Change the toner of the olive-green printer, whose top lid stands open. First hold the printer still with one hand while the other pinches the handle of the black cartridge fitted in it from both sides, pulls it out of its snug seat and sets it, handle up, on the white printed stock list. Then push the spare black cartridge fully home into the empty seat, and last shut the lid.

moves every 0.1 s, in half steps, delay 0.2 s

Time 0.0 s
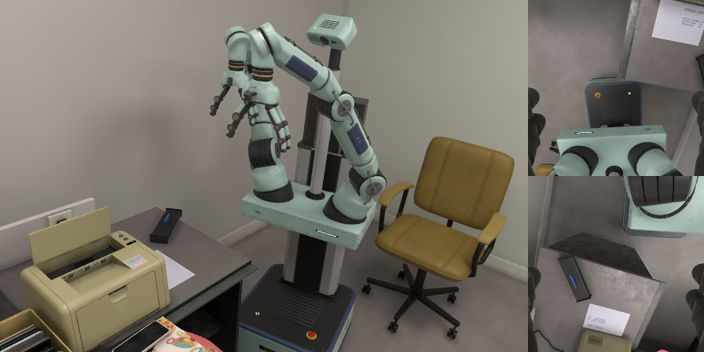C523 R479620662500600500590500457152t500408677i515590678m485590678e499582743 L503606563500600500410500543152t500592677i515409678m485409678e565586604

hold
R494502492500506500500t500504500i500497500m500497500 L497506500499504499500t500496500i500504500m500504500
R488506478501514499500t500507500i500493500m500493500 L489514500498508496500t500493500i500507500m500507500
R473512456503528497500t500510500i500490500m500490500 L479524499497516494500t500490500i500510500m500510500
R460520435503542494500t500510500i500490500m500490500 L469538498495524490500t500490500i500510500m500510500
R450524419503554491500t500509500i500490500m500490500 L465546497493530487500t500491500i500510500m500510500
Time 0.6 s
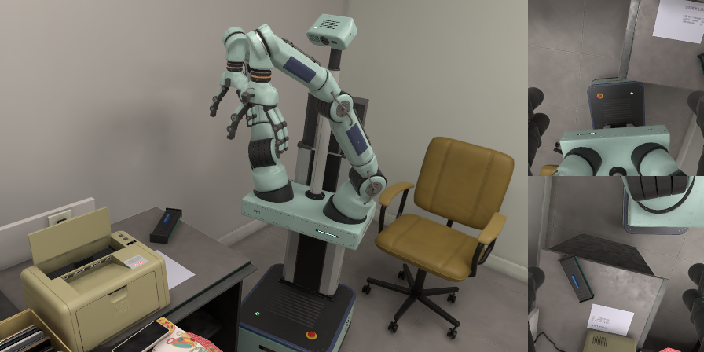C523 R477621658501600501585499447144t500416677i515583679m485583679e498579738 L501609563502600499413502549145t500585677i515417678m485417678e562587605

R444526411503560491500t500507499i500490499m500490499 L460552498490532488500t500493500i500510500m500510500
R441528408501562493500t500506499i500490499m500490499 L459554497488534489500t500494500i500510500m500510500
R442528407500564492500t500506500i500490500m500490500 L462554497488536489500t500494500i500511500m500511500
R441528406498564490500t500507500i500490500m500490500 L463554495488536489500t500493500i500511500m500511500
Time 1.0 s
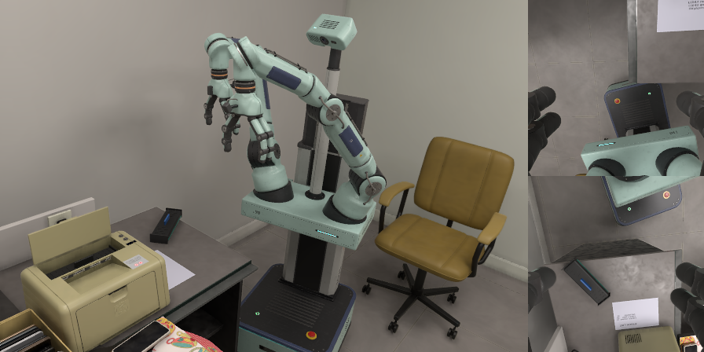C523 R466626640508600502557497418120t500426677i515569678m485569678e491573720 L493620562510599491427513567122t500574677i515430678m485430678e556591606

R438530406497564492500t500508500i500489500m500489500 L462556494487536490500t500493500i500511500m500511500
R441528406496564493500t500508500i500489500m500489500 L463554493486534492500t500492500i500504500m500504500
R442526407496564493500t500508500i500488500m500488500 L466552493486534492500t500492500i500504500m500504500
R442528407493564493500t500508500i500488500m500488500 L466552493486536495500t500492500
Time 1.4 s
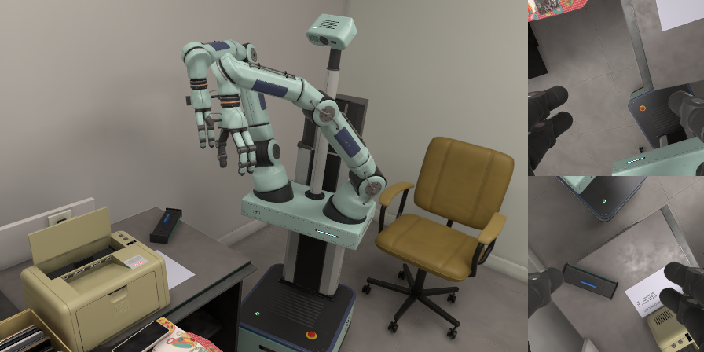C523 R454632620515599497514495401099t500435677i515556678m485556678e482571703 L485631561514597479447525581101t500565677i515442678m485442678e554592609

R442530407493566493500t500509500i500488500m500488500 L466556490486536495500t500500499i500504500m500504500
R444526408491566495500t500509500i500489500m500489500 L469554490484536496500t500491500i500512500m500512500
R442526407491566495500t500509500i500489500m500489500 L468554487484534496500t500500499i500501500m500501500
R442528407490566496500t500509500i500489500m500489500 L468554487484534496500
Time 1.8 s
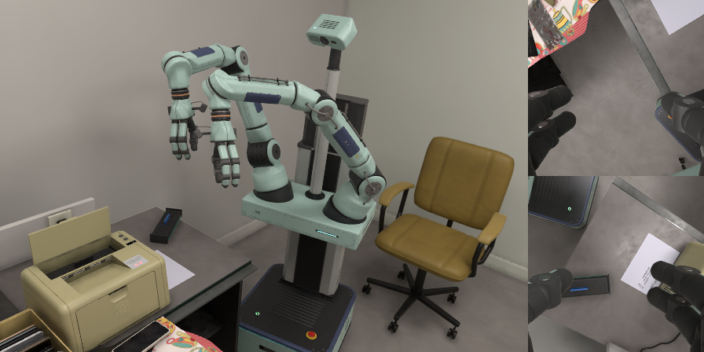C523 R442638601516598487467492406074t500446677i515542678m485542678e473573688 L478643559511593466471536589090t500559677i515447678m485447678e554591610

R443528405489564498500t500510500i500488500m500488500 L468554484483536498500t500501500
R445526407489564498500t500511500i500488500m500488500 L470554482483536500500i500497500m500497500
R446526408489566498500t500511500i500488500m500488500 L471552481484536502500e518494484
R446526405487566499500t500511500i500488500m500488500 L471554481484536502500e516496480
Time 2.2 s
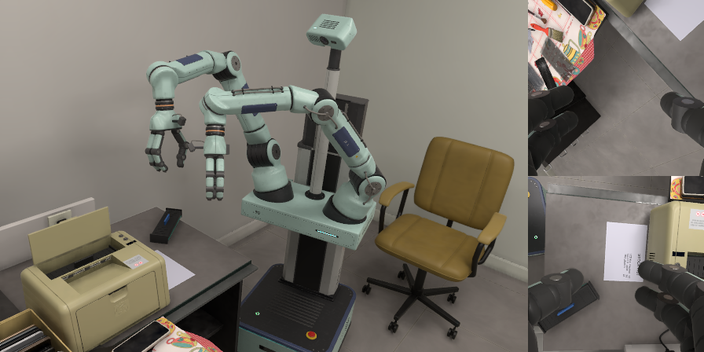C523 R430644581510596475428490431048t500458677i515529678m485529678e467577675 L471654555503588453495547588090t500558677i515446678m485446678e555590610

R446526405487566502500t500511500i500495500m500495500 L471552481484536502500
R446526405489566503500t500511500i500495500m500495500 L471550481486536503500
R446526405489566503500t500511500 L471550481486536506500
R448528404487564505500t500501500i500499500m500499500 L474550478486536506500
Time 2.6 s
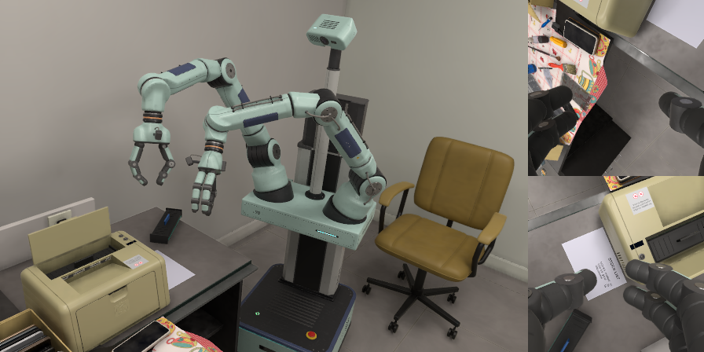C523 R418650562497594467405487472025t500472677i515519678m485519678e464582662 L464665551489583445517556581090t500557677i515445678m485445678e557590606

R448528404489564506500t500507498i500493498m500493498 L474550478486536506500
R445532407490564507500t500502500i500499500m500499500 L473548480487536507500
R442538410492562506500t500504500 L474548478487538507500
R444540422495554506500e500574404 L477542481490534507500
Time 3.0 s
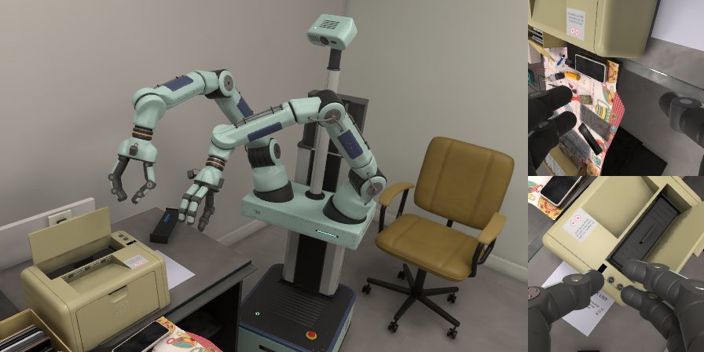C523 R406657542479592467403484518013t500479676i515514677m485514677e464591643 L458676547471576442534565568090t500557677i515445678m485445678e559590602

R450538439496544504500t500507497i500495498m500495498 L480534484492528506500
R455536452496536504500t500502500i500501500m500501500 L483528486493524504500
R455538455495534506500 L481530485493526507500
R453546453493534507500 L477536481492530509500
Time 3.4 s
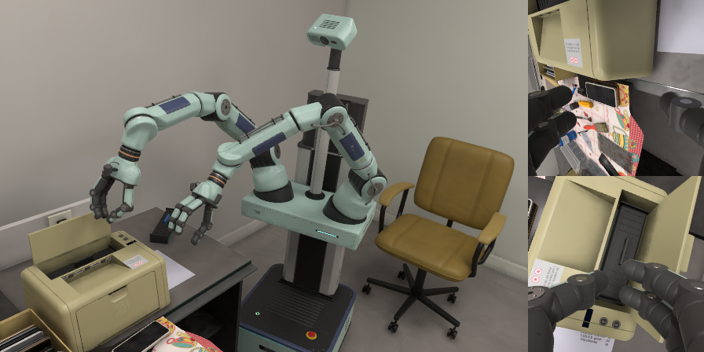C523 R395665529467591474415483550008t500483675i515513677m485513677e464607623 L453683544456571445545570555090t500557677i515445678m485445678e560592598

R456548459490530507500 L474540481492534509500
R467536471490520507500 L475538482495532509500
R477518484490514507500 L478532488496530507500
R490508490 L478530488496530507500
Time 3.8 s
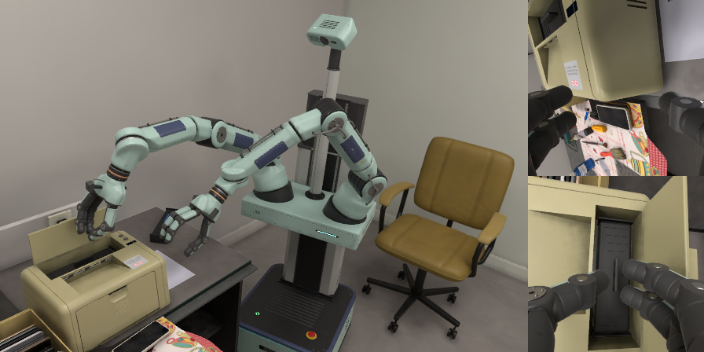C523 R386674521457587477428483568012t500482676i515516678m485516678e462624612 L447692540439565454552576539090t500557677i515445678m485445678e559596593

L477532487495530509500
L481526485496524507500
L486514489499518507500
L493504496499510504500
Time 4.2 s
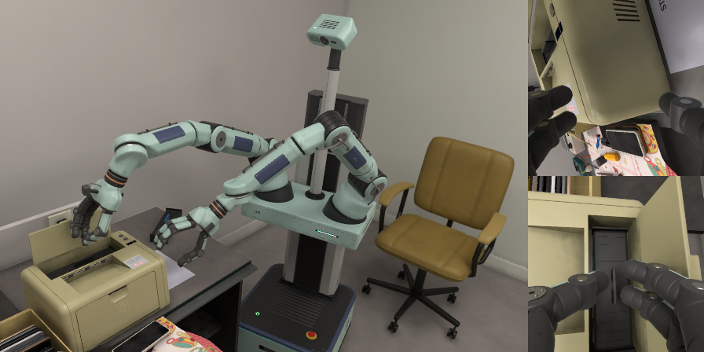C523 R385675520456586476430484570012t500482676i515516678m485516678e462625612 L443698538430561464555579527090t500557677i515445678m485445678e562604580

hold
hold
L499500499
hold
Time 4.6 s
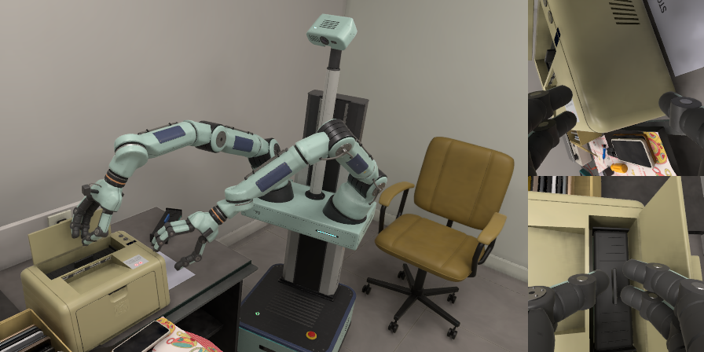C523 R385675520456586476430484570012t500482676i515516678m485516678e462625612 L442698538427560467555580525090t500557677i515445678m485445678e564607576

R499506501 L499502499
R497518503501500499500 L497506494
R493534504506500497500 L493512490
R490552505507500496500 L490516488
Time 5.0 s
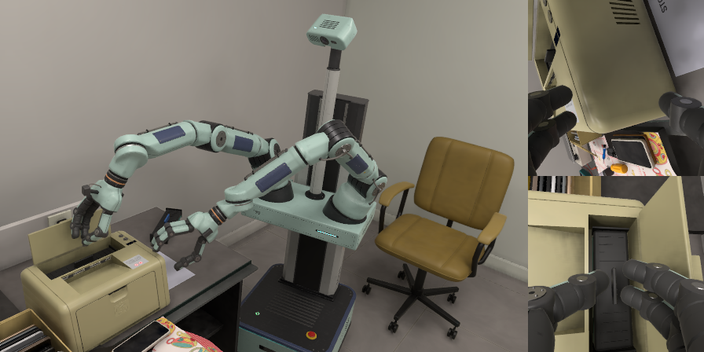C523 R384677520456587477430484569012t500482676i515516678m485516678e462626612 L441699537427560467554580525090t500557677i515445678m485445678e564607576

R489560506508500494500 L493516490
R490556507507500496500 L497514494
R493546504 L499514499
R497536503501500499500 L499516499
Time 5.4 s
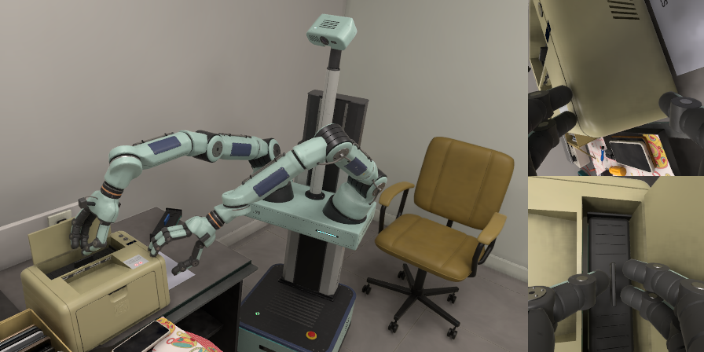C523 R383688522459589481429482568012t500482676i515516678m485516678e459636609 L440702535427560467555580525090t500557677i515444678m485444678e562610574

R499526501m500501500 L499516499m500501500
R497524500 L500514497
R497516500 Li500504500m500504500
hold
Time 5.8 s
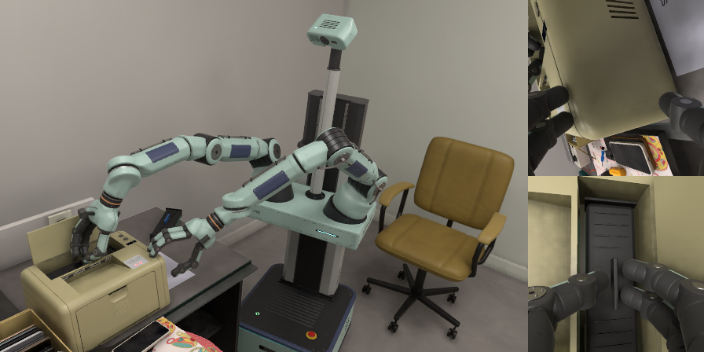C523 R382694522460590482429482568012t500482676i515516678m485516678e459636609 L440703535426559466553581524093t500557677i515442678m485442678e563613572

R499508499t500499501 Li500505500m500505500
Rm500502501 Li500505500m500505500
Rt500498501 Li500506501
Rt500499501i500499500m500501501 Lm500506501
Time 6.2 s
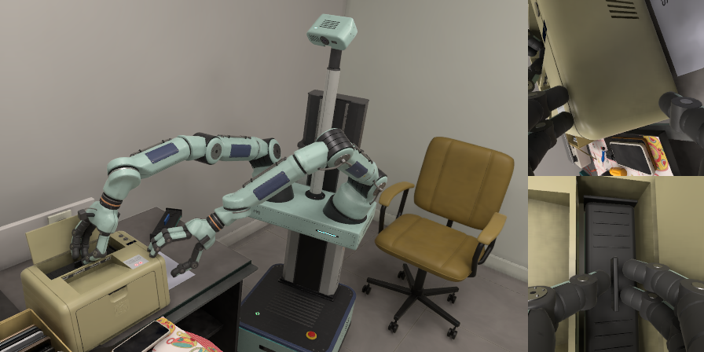C523 R382694522460590481429482569010t500483676i515516678m485516678e459636609 L440703535426558466553581524092t500557677i515442678m485442678e563613571

R499508499t500503500i500496500m500497500 Li500507501
R497510500t500504500i500495500m500495500 L500514500m500506501
R497510500t500504500i500495500m500495500 Lm500507500
R497508500t500499500i500495500m500495500 Li500507500
Rt500498500i500495500m500500499
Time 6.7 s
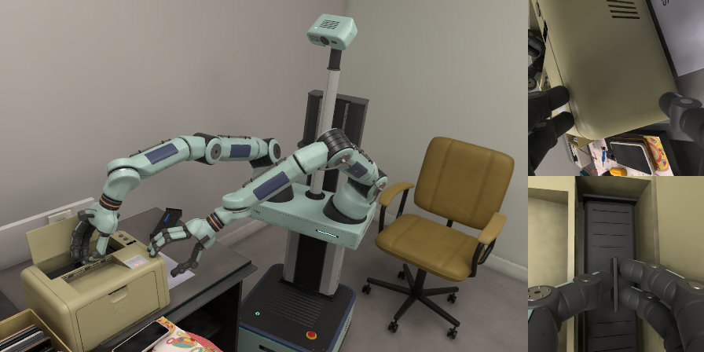C523 R382695522460590481429482568003t500487676i515511678m485512678e459636609 L440703535426558466553581524092t500557677i515443678m485443678e563613571

R499510499t500503499i500498499m500497499 Li500508500
Rt500514494i500493496m500491496 Lm500507501
Rt500522490i500486493m500484493
R500508500t500525487i500483491m500481491 Lm500508501
hold
Rt500523488 Li500508501
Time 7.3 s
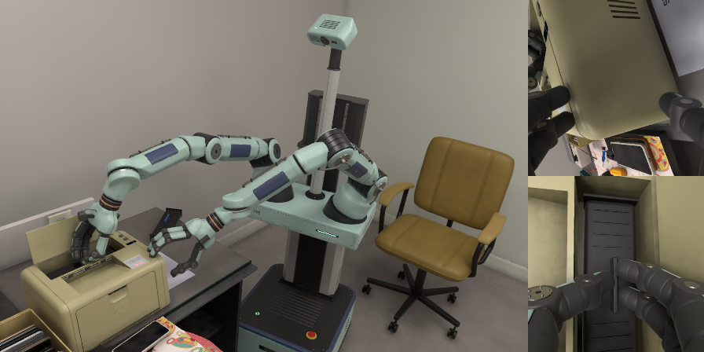C523 R382695522459589481429482568000t500488676i515509677m485511677e459636609 L439703535426558466553581524091t500557677i515443678m485443678e563613571

R497504500 Lm500508500
R497492500i500484493 Li500509501
R496480502
R496464502t500521489i500487494m500483492 L503516500m500508500
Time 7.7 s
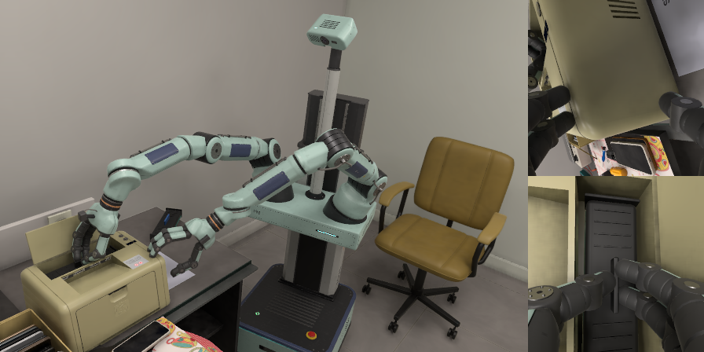C523 R382695522460590481429482568000t500489676i515508676m485511677e459636609 L439703535426558466553581524091t500557677i515444678m485444678e563613571

R500450500499500501500t500523488i500487494m500481491 Li500508500
R501434499494500503500
R506418500492500506500m500480491
R509412503492498506500 Li500508500
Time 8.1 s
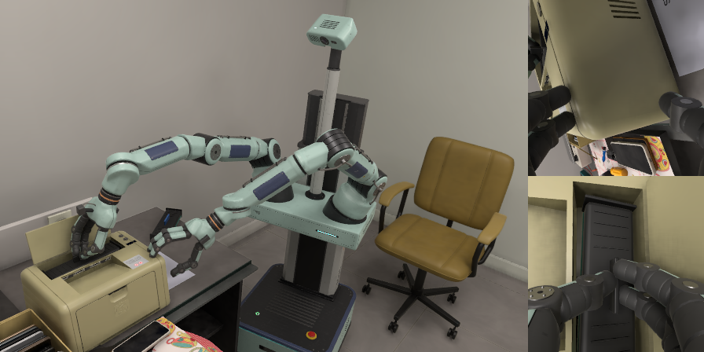C523 R381688523459589481429482568000t500489675i515506676m485511678e459634610 L439703535426558466553582524091t500557677i515444678m485444678e563613571

R517422505497494503500 L507510501
R529446508504488498500 L516496501
R539468512508482494500 L525482499
R546480516507478496500 L535468492501496499500i500508500e522460518
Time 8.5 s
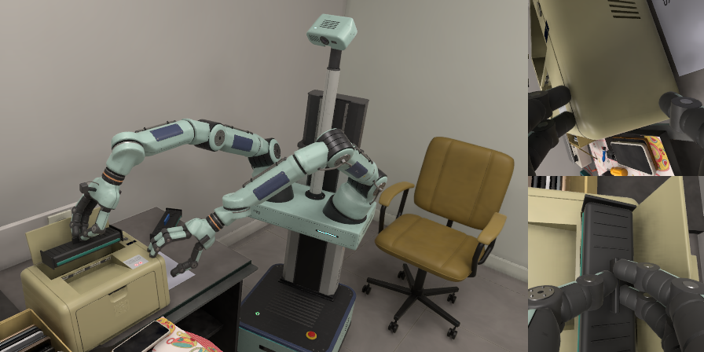C523 R384672523457587476428483567000t500490675i515506676m485511678e462622614 L440703535426558466553581524091t500557677i515444678m485444678e564612572

R547488517506478497500 L539460488i500502500m500501500
R551490518503478497500 L543458480501494499500i500495500m500495500
R554492521501474499500 L550464465501490499500i500493500m500494500
R557492527501470499500 L554468455500486500500m500495500
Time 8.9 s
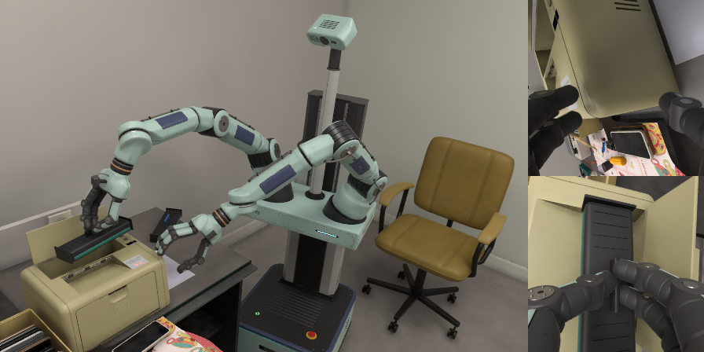C523 R393669526463589474418482554000t500490675i515506676m485511678e465609621 L447696533427559465553581526084t500557677i515451678m485451678e570604574

R559492536500468500500 L564468447500484500500
R558494544501464501500 L570466443500484500500e539466514
R552494552501462501500 L579466445500482500500
R545496554500462503500e490454581 L583466452500482500500
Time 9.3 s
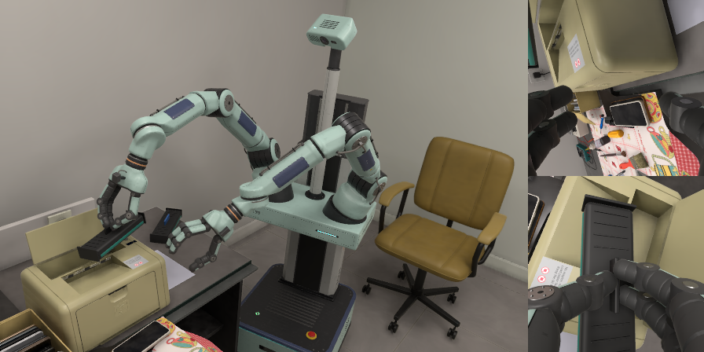C523 R405668532469589467408481535000t500490675i515506676m485511678e467594635 L459689523431559458551580531090t500557677i515445678m485445678e578597576

R538498558502464504500i500488495m500479490e488460580 L591470456499482499500
R537498560502462504500 L592472463499482499500
R537498560500462503500 L595476469501482499500
R537498560500462503500 L595476472501484499500
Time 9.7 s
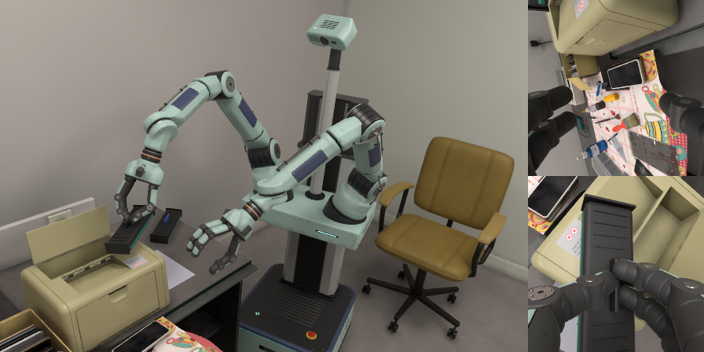C523 R414668543476589461403478509000t500490675i515506676m485511678e465585652 L477682513437559450546581537090t500557677i515445678m485445678e589590579

R537498560500464503500 L594476473500484500500e553470522
R537498560500464503500 L590478475500484500500
R537500557499462504500 L573482481500486500500
R536502556499462504500 L552488486500490500500
